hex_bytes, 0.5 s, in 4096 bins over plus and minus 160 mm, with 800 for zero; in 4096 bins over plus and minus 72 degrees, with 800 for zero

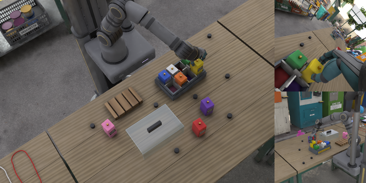R 167 1169 853, 0 100 0, 78 0 62, 35, tips 12 15 105, 20 62 106, 5 62 106. Base. Camera 1285, -9 85 51, 99 10 0

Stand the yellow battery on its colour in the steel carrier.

80180092A800800800BF0800800800800800800800800800800800800
